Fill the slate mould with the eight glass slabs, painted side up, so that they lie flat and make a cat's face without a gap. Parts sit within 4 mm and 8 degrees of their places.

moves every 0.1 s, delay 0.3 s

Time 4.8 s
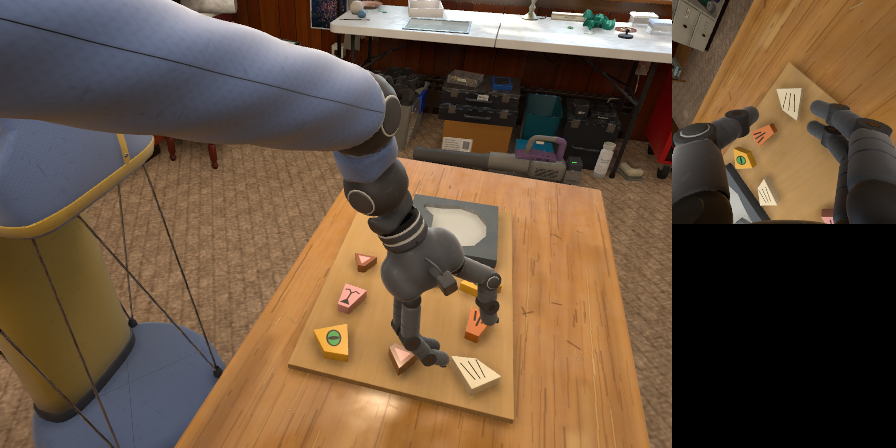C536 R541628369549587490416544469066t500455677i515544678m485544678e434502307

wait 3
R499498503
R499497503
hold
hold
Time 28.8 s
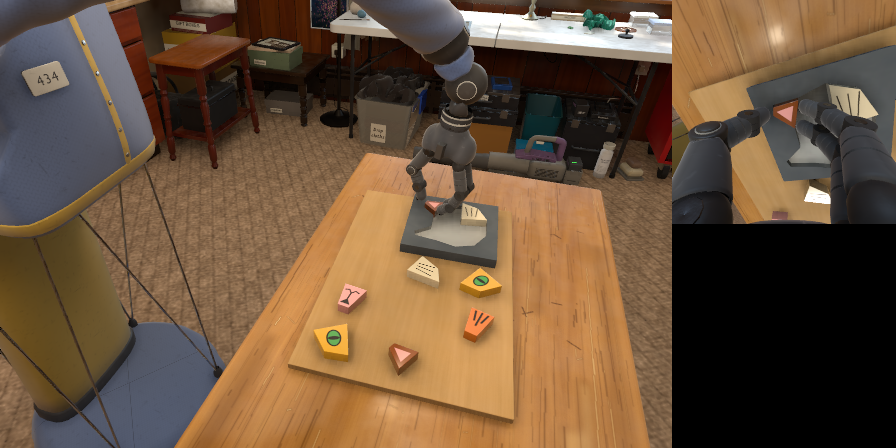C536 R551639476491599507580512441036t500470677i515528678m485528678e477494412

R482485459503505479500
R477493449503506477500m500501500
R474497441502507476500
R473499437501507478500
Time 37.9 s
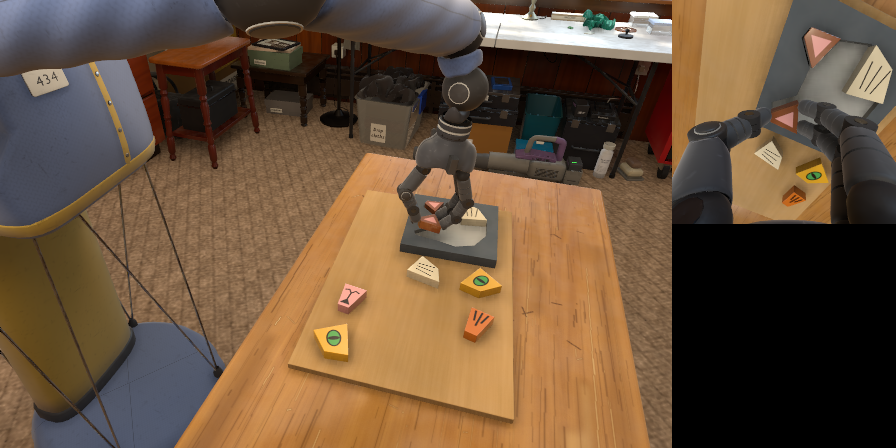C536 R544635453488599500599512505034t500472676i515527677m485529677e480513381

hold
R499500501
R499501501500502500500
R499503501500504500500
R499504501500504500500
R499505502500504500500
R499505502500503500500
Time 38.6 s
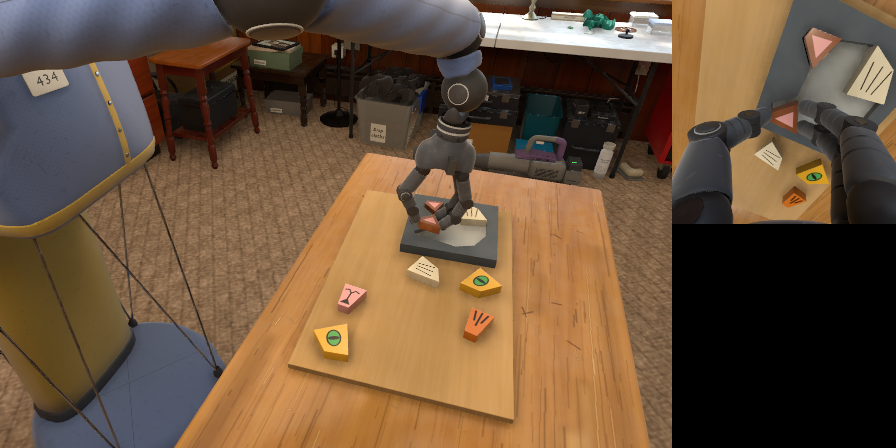C536 R544636453488599500599512504034t500472676i515527677m485529677e480514381

R499505501
R499505501
R499504501
R498502501
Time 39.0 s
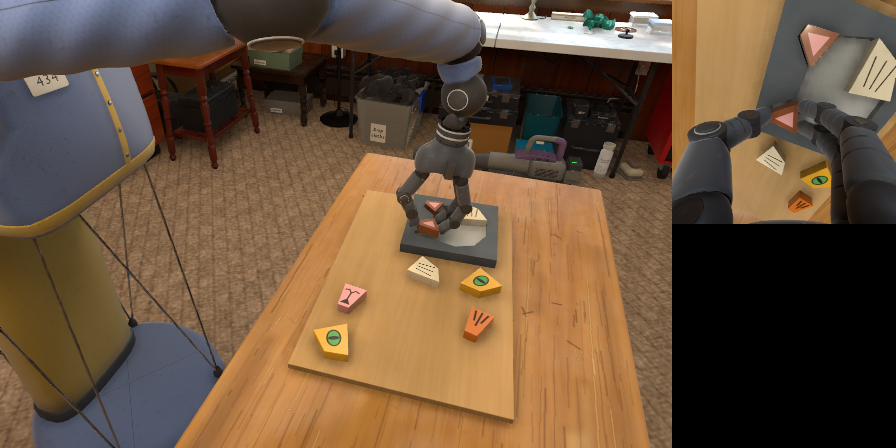C536 R544638453488599500599512499034t500472676i515527677m485529677e480516380

R497501501
R497501501
R499501501
hold
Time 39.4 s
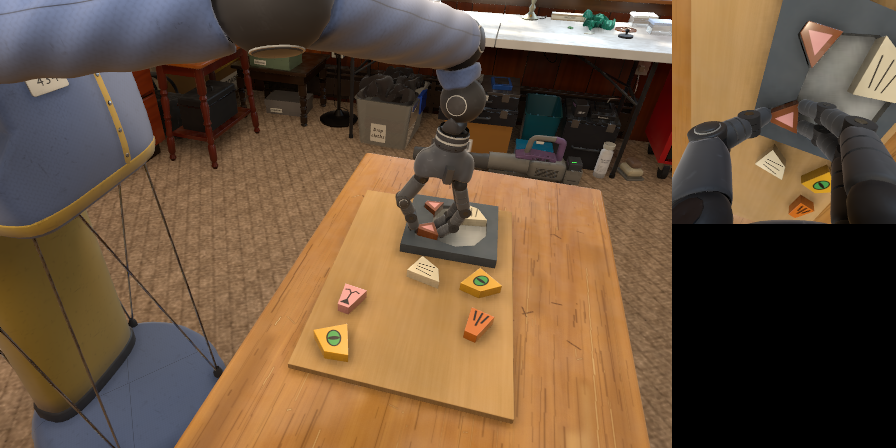C536 R544641453488599501599512498034t500472676i515527677m485529677e481518380

hold
R499499501
hold
Rt500506499i500496499m500495499
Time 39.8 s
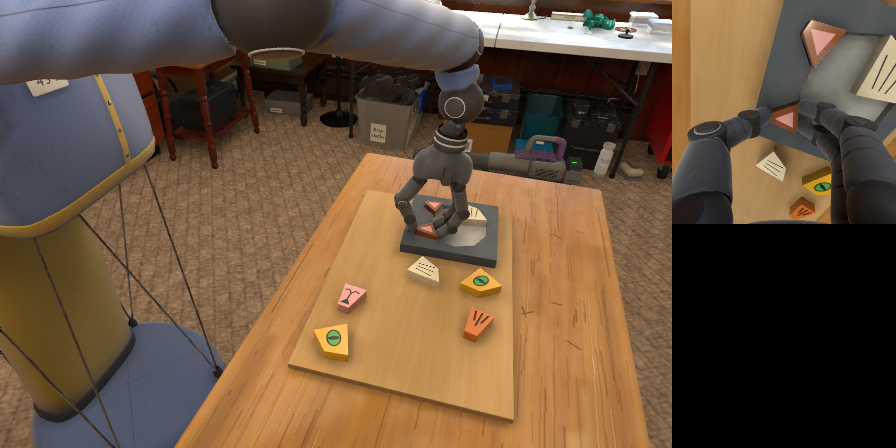C536 R544641453488599501599512498033t500472676i515527677m485528677e481518380

Rt500502500i500499500m500498500
R499498501t500499500i500501500m500501500
R499494501t500499500i500502500m500502500
R499487501
R499479501500500499500t500499500
R499473499500499496500t500495500i500505500m500504500e495483493
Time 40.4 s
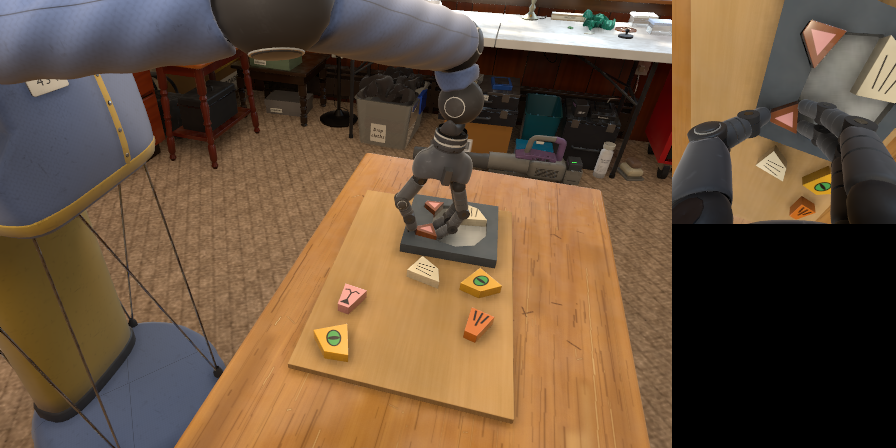C536 R544641453488599501599512498035t500471676i515528677m485529678e481518379

R501472491501496490500t500486501i500513501m500512501e489479475
R503475482502493484500e482478456
R507483466502487477500
R510492455500482473500i500504500
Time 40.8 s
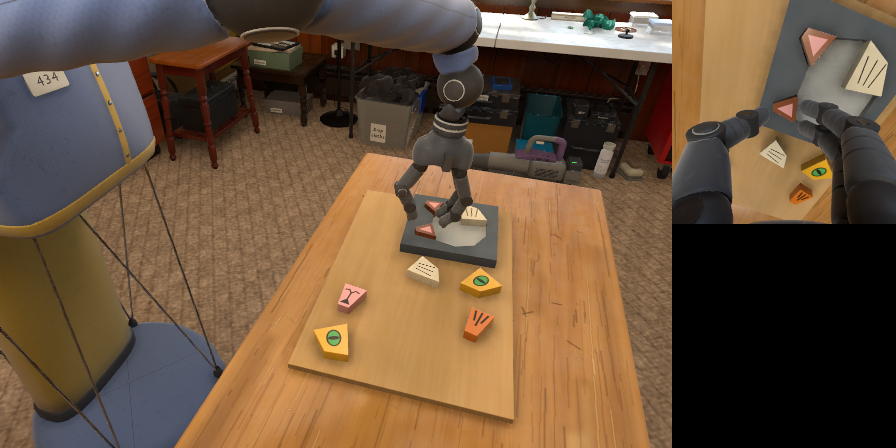C536 R544632452492600501600508499041t500468676i515531677m485532677e479513377

R513500446497479472500e468494433
R514505445493479473500e469499440
R513508451491482478500e476504455
R510511461491486485500e483507468
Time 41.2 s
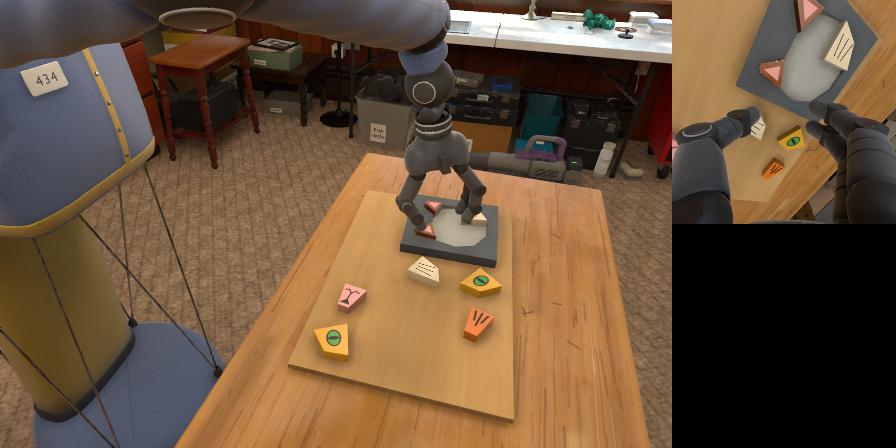C536 R548627437525597503595475520062t500457677i515542678m485542678e469505355

R507510475494491492500e491508482
R504507488497496497500
R501504496498499499500
hold
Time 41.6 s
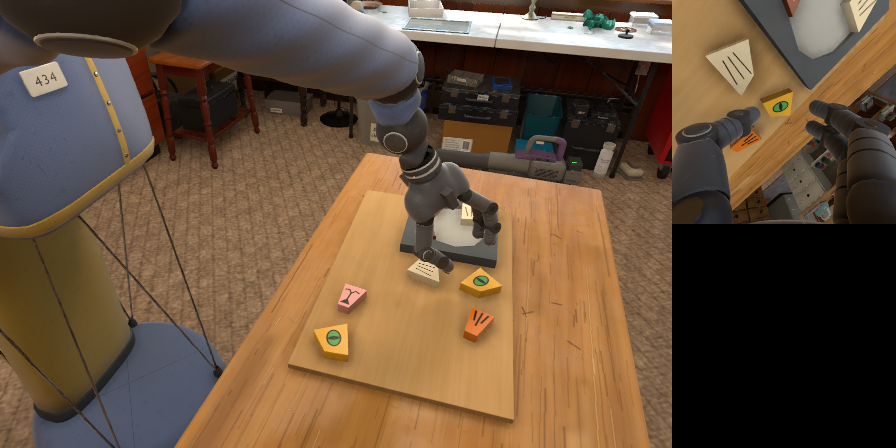C536 R554631418550587502577455545063t500457677i515542678m485542678e459504336

hold
R500498501500500500500
hold
R500499501500500501500
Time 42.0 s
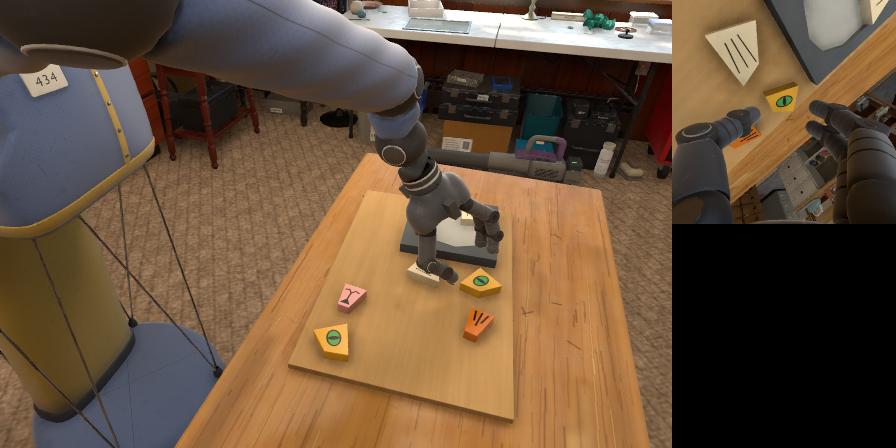C536 R555632416551586501575454548063t500457677i515542678m485542678e458506334

R503500501500500505500
R507502502500500512500
R512505502499500520500
R515507502498500526500e527505545
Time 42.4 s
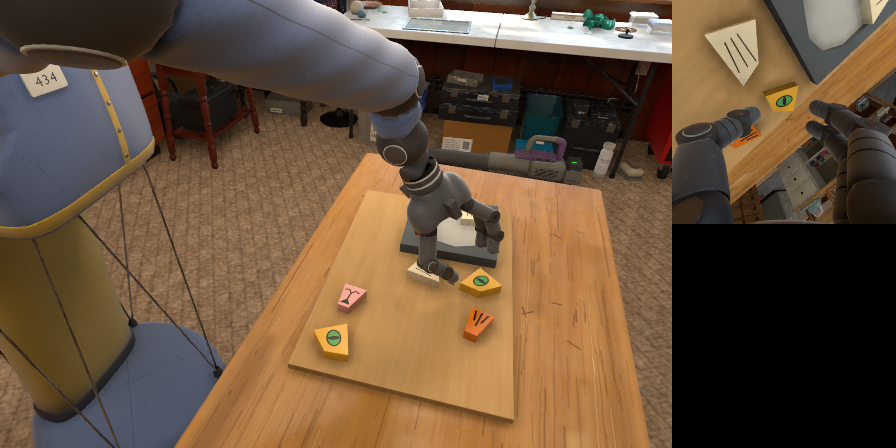C536 R555632415550587502576455548063t500457677i515542678m485542678e458506334

R516510502499501527500e531509555
R515512502499501525500
R510515502499500517500
R505517502499500509500
